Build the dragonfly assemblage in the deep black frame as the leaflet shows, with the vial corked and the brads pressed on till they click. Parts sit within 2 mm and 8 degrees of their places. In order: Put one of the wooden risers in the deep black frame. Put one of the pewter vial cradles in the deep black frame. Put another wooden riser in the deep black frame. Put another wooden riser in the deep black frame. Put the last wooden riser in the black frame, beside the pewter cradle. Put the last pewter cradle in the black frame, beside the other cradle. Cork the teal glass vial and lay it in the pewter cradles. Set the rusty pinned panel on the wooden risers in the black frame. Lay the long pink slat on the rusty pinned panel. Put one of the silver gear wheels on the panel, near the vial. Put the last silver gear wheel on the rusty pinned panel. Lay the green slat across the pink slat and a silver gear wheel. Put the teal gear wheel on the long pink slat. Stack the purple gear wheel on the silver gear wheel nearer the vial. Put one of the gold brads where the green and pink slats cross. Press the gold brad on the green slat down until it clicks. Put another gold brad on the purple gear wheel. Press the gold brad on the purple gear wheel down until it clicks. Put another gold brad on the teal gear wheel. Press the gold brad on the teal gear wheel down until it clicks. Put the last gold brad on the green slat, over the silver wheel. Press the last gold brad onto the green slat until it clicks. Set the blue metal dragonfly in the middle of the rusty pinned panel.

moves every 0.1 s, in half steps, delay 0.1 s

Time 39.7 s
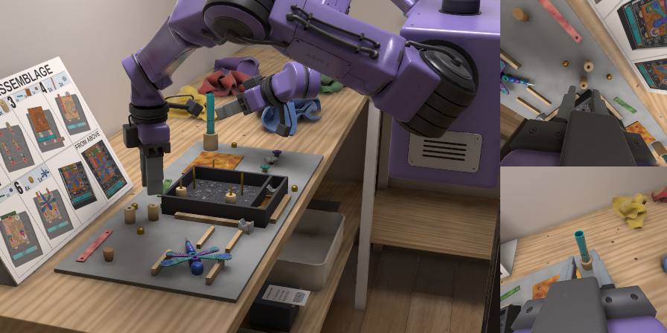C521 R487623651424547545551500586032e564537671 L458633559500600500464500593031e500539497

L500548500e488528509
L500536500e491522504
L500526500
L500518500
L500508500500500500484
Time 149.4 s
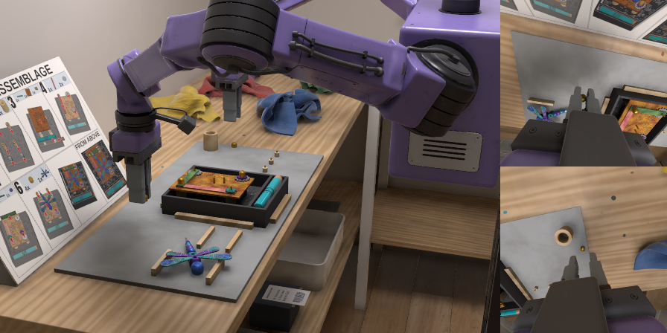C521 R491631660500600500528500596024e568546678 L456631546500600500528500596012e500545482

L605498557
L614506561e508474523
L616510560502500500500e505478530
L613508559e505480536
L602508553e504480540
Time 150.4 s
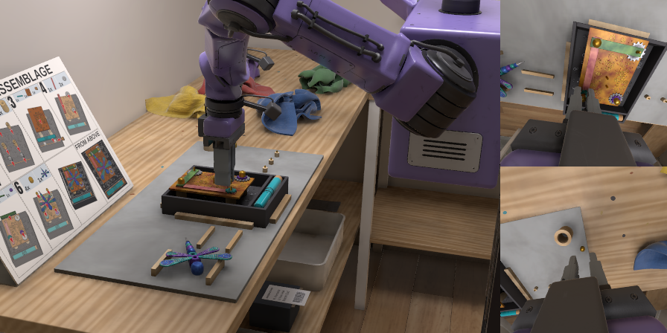C521 R491631660500600500528500596024e568546678 L492631566500600500528500596012e502534494

hold
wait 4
L500502500
L500506500
L498510500
L498512500
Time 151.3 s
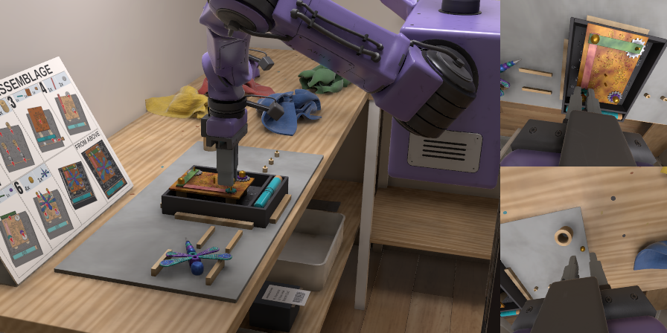C521 R491631660500600500528500596024e568546678 L492632567500600500528500596012e502534495

L500512500
L500512500
L500510500
hold
hold
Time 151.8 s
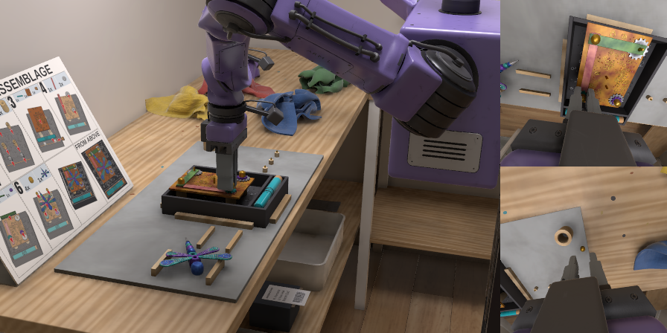C521 R491631660500600500528500596024e568546678 L492634567500600500528500596012e502535496

hold
hold
L500502500500500500510
L500502500500500500507
hold
hold
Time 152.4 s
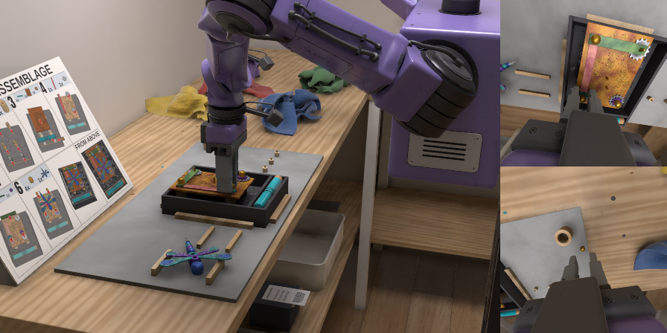C521 R491631660500600500528500596024e568546678 L492635567500600500528500596019e502535496

L502496500
L508484498
L513474495e507488488
L513476495e507490488
hold
L504494499
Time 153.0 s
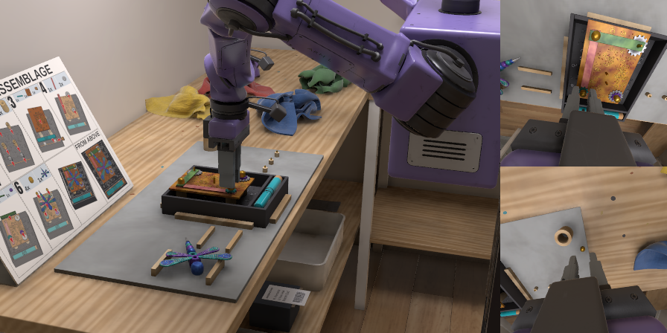C521 R491631660500600500528500596024e568546678 L494632566500600500528500596019e503534494

hold
hold
L500500500500500500481
hold
hold
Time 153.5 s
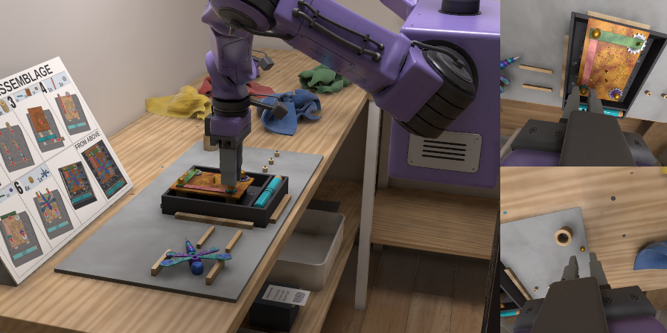C521 R491631660500600500528500596024e568546678 L494631566500600500528500596010e503534494

hold
hold
L499504496
L498508492
L498514492
L499520496
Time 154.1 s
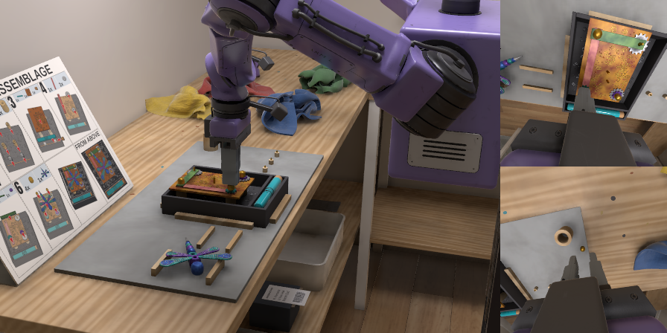C521 R491631660500600500528500596024e568546678 L494632565500600500528500596000e503534494

L500524498
L500528498
hold
hold
hold
R496518499 L499508496
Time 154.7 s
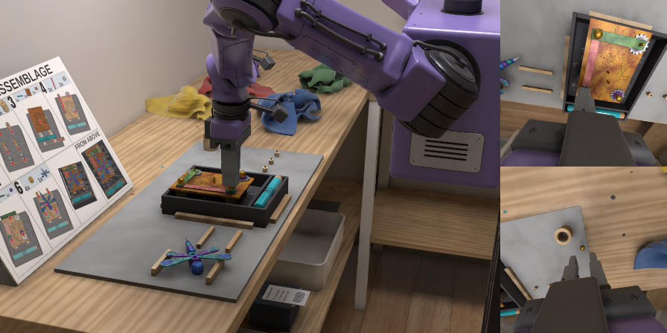C521 R492630660500600500528500596024e568546678 L494632565499600501528499596000e503534494

R494534499 L499492494498502499500
R494558499 L496480484498510499500e504496476
R495568497 L488470468498520500500e506500455
R501566496 L479474441500540500500
R501556496499498502500 L470488413500560500500
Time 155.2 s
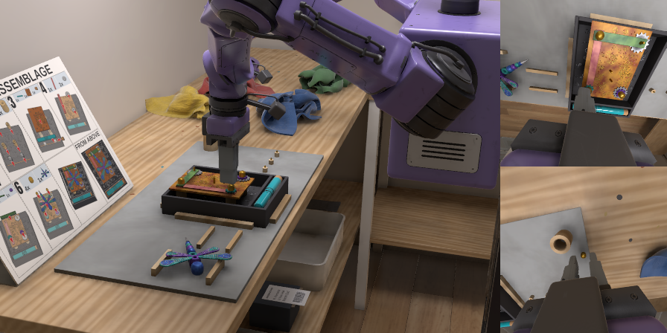C521 R491640660501600500528500596024e566549677 L493629562500600500534500594000e503534491

R500542498 L461500392500576500500e513542384
R500532498 L456506381500584500522e521552375
R500520500500500500500 L455508377498588500500e530558377
R500510500500500500476 L458510379498586500500e538560386
L463508390498578500500
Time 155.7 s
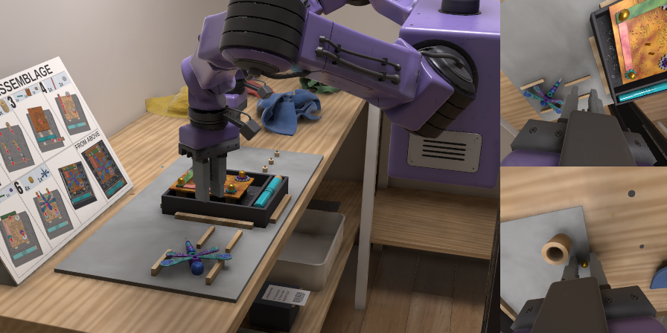C521 R491647660500600500528500596024e563552677 L485629540500600501578500563022e507541468

R500500500 L467506407498566500500
L475504430498550500500
R500498500 L482504453498534500500
R500482500 L491502473
R500460500 L495502489498508500500
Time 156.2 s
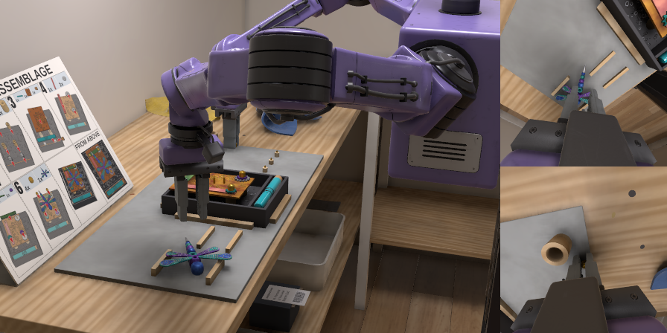C521 R491647660500600500528501596012e563553677 L479630524500600500596500528022e514550453

R500430500e519472503 L499500496
R501408496e523466503
R495412481e513464495
R490430457e496466484
R479460425e470474470
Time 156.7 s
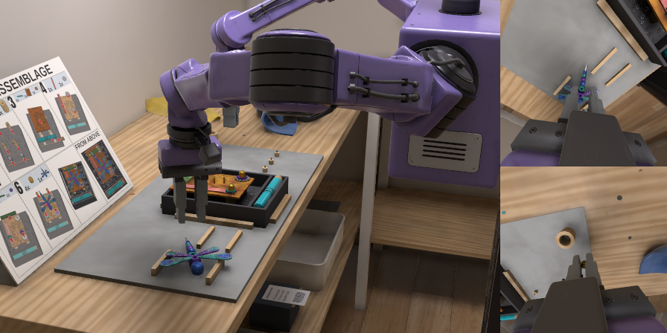C521 R491633658499600500528501596012e567547677 L479630523500600500597500526022e515551452

R473484398e451480459
R468498378e438486447
R466504368500500500500e432490441
R465504365e430492433
R465506365e431498428
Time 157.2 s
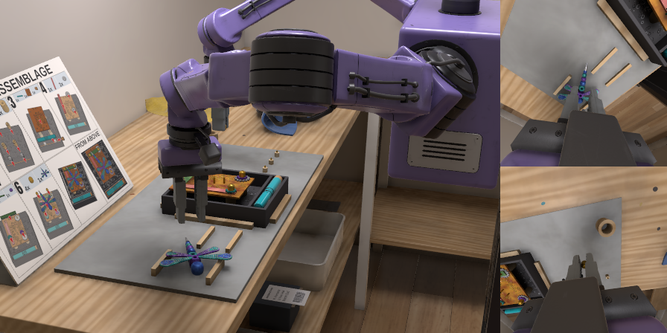C521 R485630636500600500528500596012e557543669 L479630523500600499597500526022e515551452

R465506365e433500422
R465506365e436504417
R467506364e440506414
R468506368e446510412
R471504382e453514419
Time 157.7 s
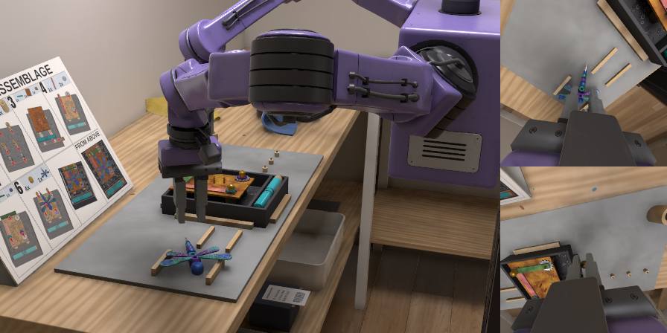C521 R478631608501600500528500596012e544543652 L479630523500600499597500526022e515551452

R475504399
R479502425
R488502450
R493500471
hold
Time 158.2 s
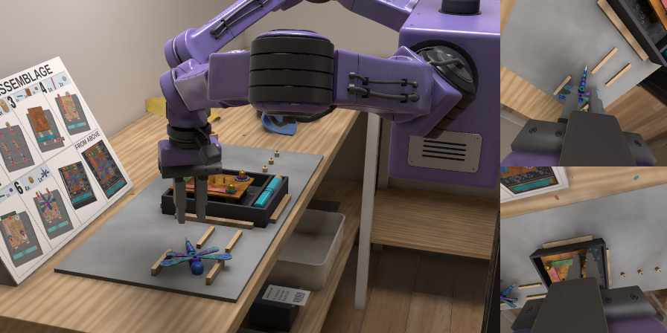C521 R474632591500600500528500596012e536545638 L479630523500600500597500526022e515551452

hold
R500500500
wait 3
R500502500
R502506500
R502510500
R502512500
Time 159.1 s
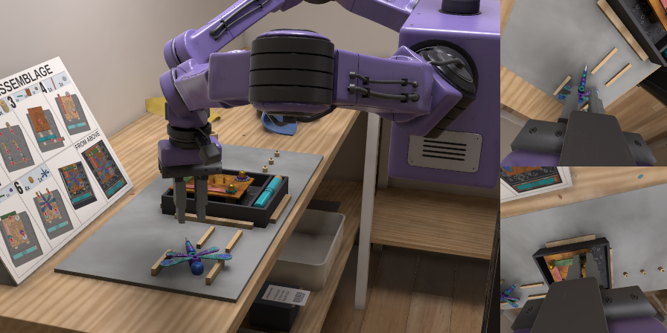C521 R473632590500600500528500596012e536545637 L479630523500600500597500526022e515551452

R502512500
R502512500
R500510500
R500508500
hold
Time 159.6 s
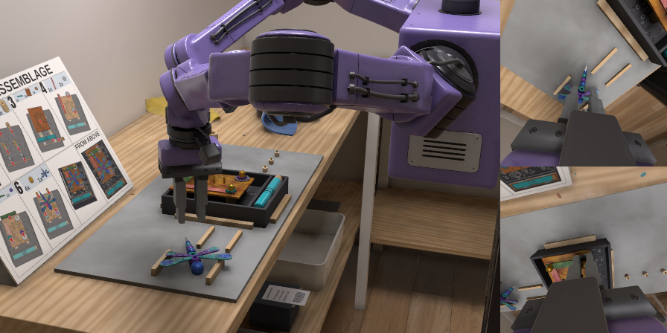C521 R474634590500600500528500596012e536546637 L479630523500600500597500526022e515551452

hold
hold
R502500500500500500510
R502500500500500500507
hold
hold
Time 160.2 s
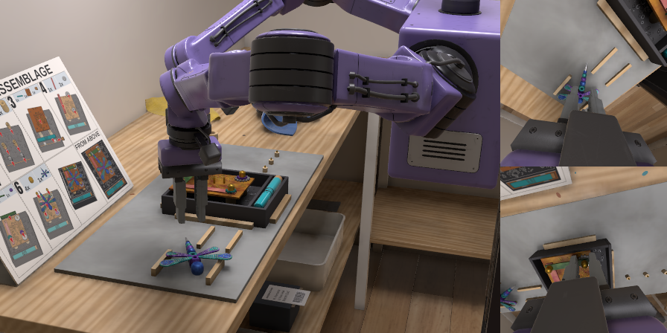C521 R474635590500600500528500596019e535547636 L479630523500600500597500526022e515551452

R502492501
R506478501
R508474498
R508480498
hold
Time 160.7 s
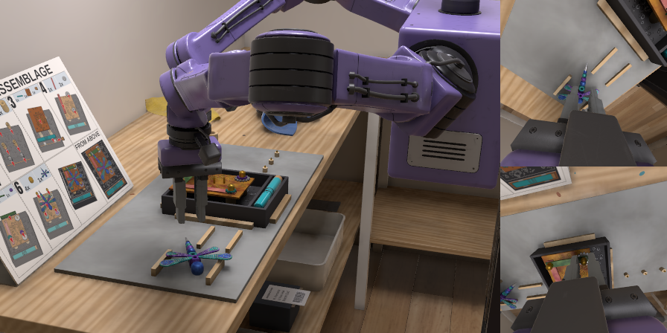C521 R474632590500600500528500596019e536545637 L479630523500600500597500526022e515551452

hold
hold
R500500500500500500481
hold
hold
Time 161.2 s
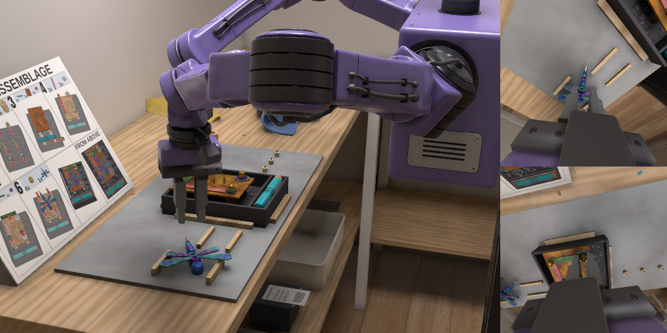C521 R475631590500600500528500596000e537544637 L479630523500600500597500526022e515551452

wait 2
R499504496
R499508494e496512499
R499514494
R499520496
R500524498
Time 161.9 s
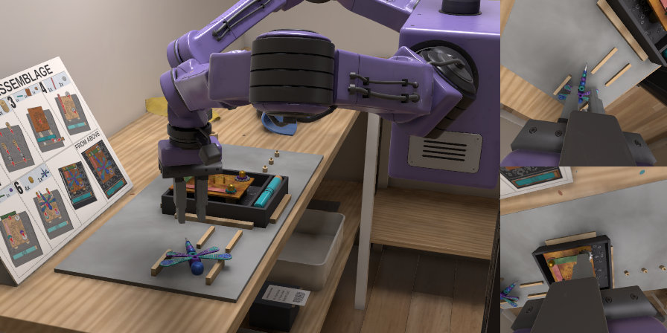C521 R475632589500600500528500596000e536545637 L479630523500600500597500526022e515551452

R500528498
hold
R500528498
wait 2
R500508498 L494516499
R502490500 L492534500
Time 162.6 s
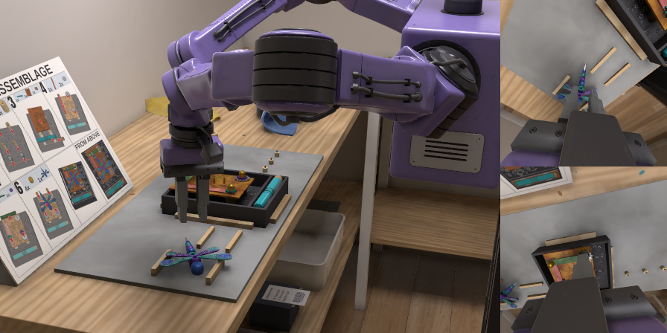C521 R475632589499600500528500596000e536546636 L480630523499600500597501526022e515551452

R511474510 L492554500
R523460527 L494564499502500500500
R544458555e540460562 L500562498
R563464579e554460584 L500552500e489522507
R575472597e569462596 L499540502
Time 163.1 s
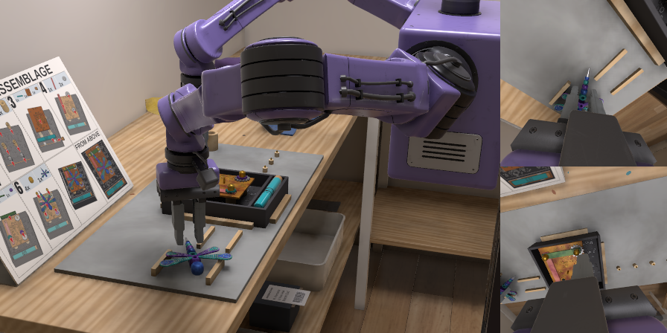C521 R479627594500600500528500596000e539541641 L478641523500600500597500526022e512553453

R582474606500500498540e580464598 L499530502
R584474607e587470596 L500520500
R586474607e594478590 L501510498500500500478
R586476607502500500500e600486587
R586476607e607494583
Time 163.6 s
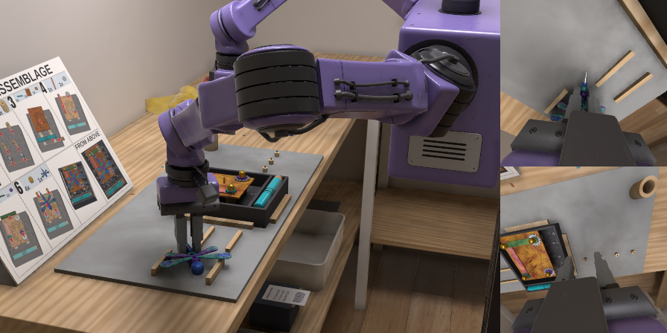C521 R495621616499600499528501596040e555534661 L478646523500600500597500526013e511556454

R583474605e612502578
R583476601e614510569 L500498500
R574478591e605516559 L500482500
R564482577e592520547 L500462500
R547486558 L500432500
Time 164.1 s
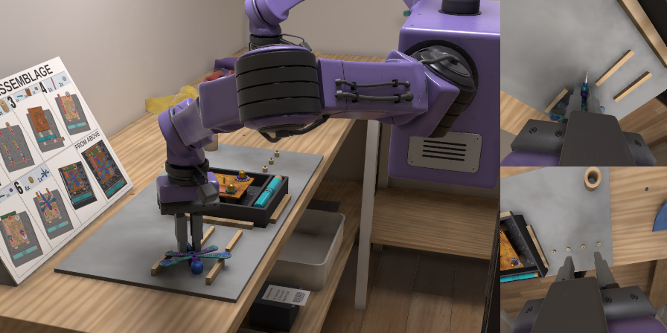C521 R511616636499600500528500596040e578534677 L478645523500600500597500526013e511556454

R535492541 L500412502500498500500
R518496524 L501412512500492500500
L500428527500482500500
L502456557500460498500e478466543
R500500502 L503480586500440498500
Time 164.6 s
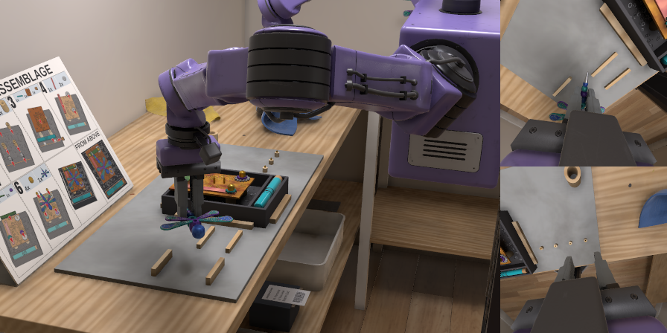C521 R516615643499600500528500596040e588537681 L478629526500600500595500532013e514550453

L505496612500424500500
L504502627500414500500
L506504634502408501500e457456634
L507506636502406501500e466464638
L506506634502406501500e476472638
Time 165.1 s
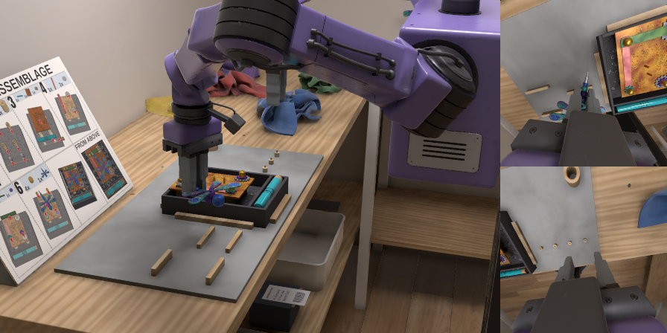C521 R516615643500600500528500596040e588537681 L479628549500600500564500577013e505540474

L505506631502410500500e486478635
L504506616502420500500e495484621
L503504598502432501500e501490603
L503504571502450501500
L502502549502466501500
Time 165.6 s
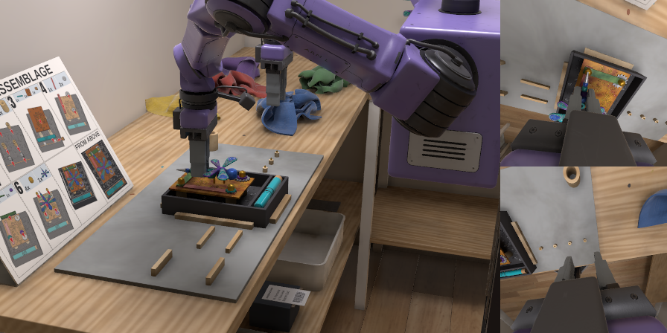C521 R516615643500600500528500596040e588537681 L479629573500600500511500599013e501536500

L500502527502480500500
L501500512
hold
hold
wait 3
L502502500
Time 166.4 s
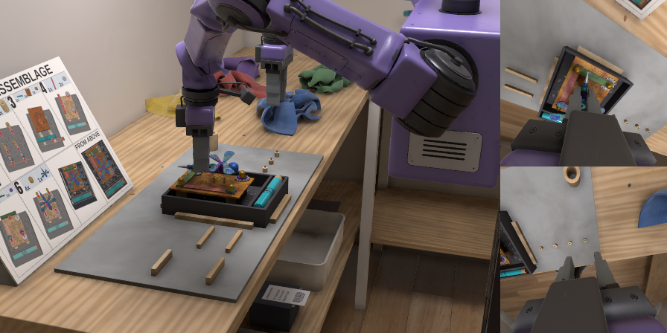C521 R516615643500600500528500596040e588537681 L480630578500600501499499600013e502535506

L504504501500504500500
L504508501
L504512501
L502514501
L500514500
L500514500
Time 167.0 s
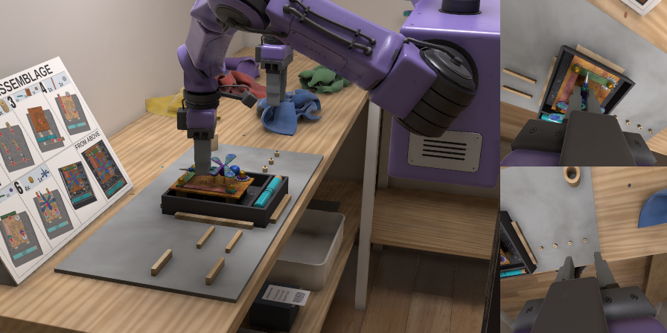C521 R516615643500600500528500596040e588537681 L480631578500600501501499600013e502536507

L500514500
L500514500
L500514500
L500510500
hold
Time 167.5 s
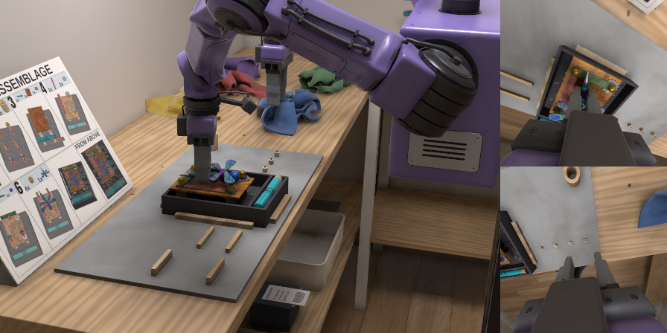C521 R516615643500600500528500596040e588537681 L480634578500600501501499600013e501537508

L500502500
hold
hold
R500500500500500500540 L500500500500500500510
R500500500500500500540
R500500500500500500540
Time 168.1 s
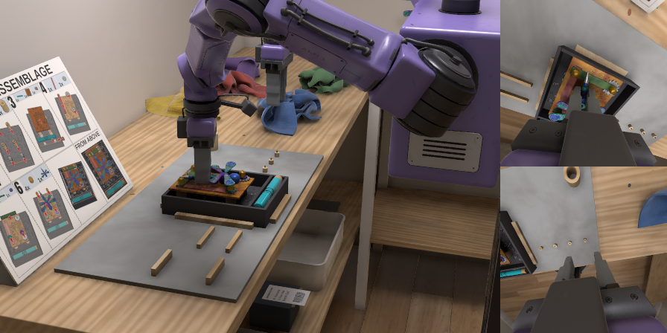C521 R516615643500600500528500596040e588537681 L480635578500600501501499600013e501538508

R500500500500500500540
R500500500500500500540
R500500500500500500540
R500500500500500500530
hold
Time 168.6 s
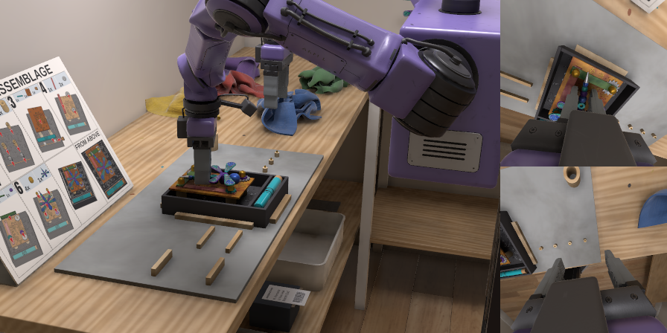C521 R516615643500600500528500596080e588537681 L480635578500600501501499600023e501538508

hold
hold
L500488500
L502466500e505488488
L502444493500502500500e509478479
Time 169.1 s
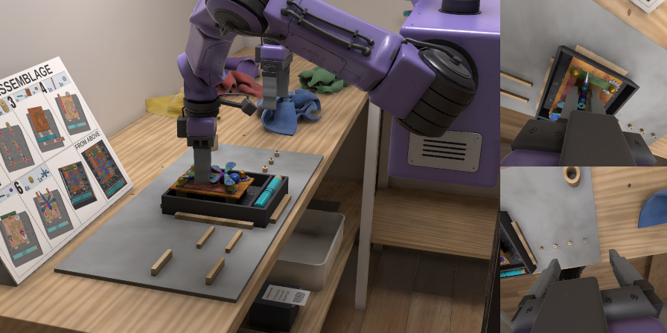C521 R516615643500600500528500596094e588537681 L480635578500600501501499600023e501537508

L506428484500504500500e514468466
L510426458498510500500e519462444
L519432425498516500500e522462414
L528440394498524500540
L533444376500528498540
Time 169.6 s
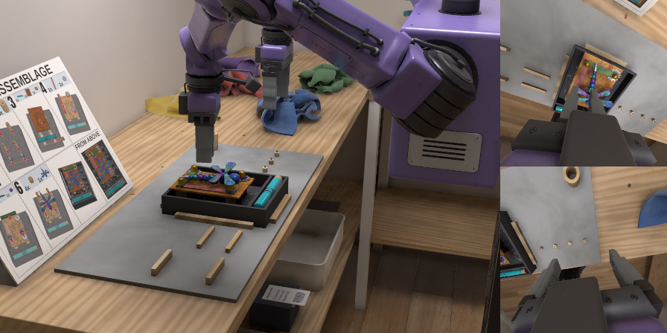C521 R516615643500600500528500596094e588537681 L482621570499600500507500600023e504531499

R501498498 L535450374500528498540
L532454385498526499540e543496374
L526464405498522499531
L520474429498516499500
L512484456498510499500
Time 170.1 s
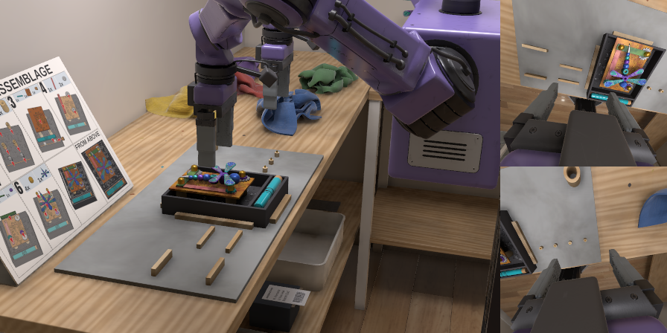C521 R516615643500600500528500596094e588537681 L488611547499600501525500597094e512528474

L506492476
hold
hold
L500500500
hold
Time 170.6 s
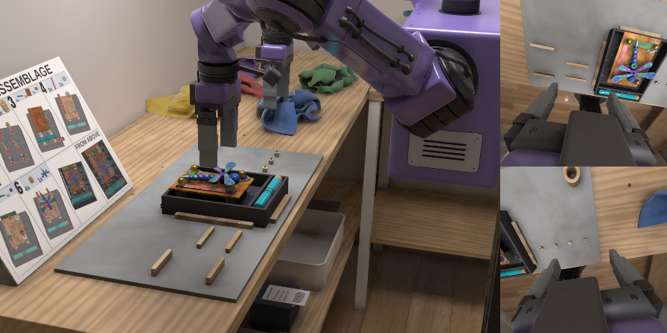C521 R516615643500600500528500596094e588537681 L490610543500600500528500596094e515529468

hold
hold
hold
hold
hold
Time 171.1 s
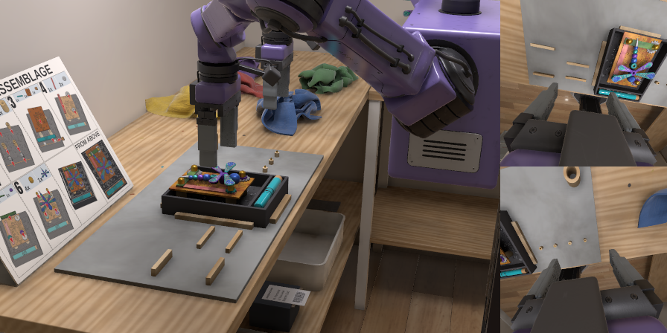C521 R516615643500600500528500596094e588537681 L490610543500600500528500596094e515528468

done
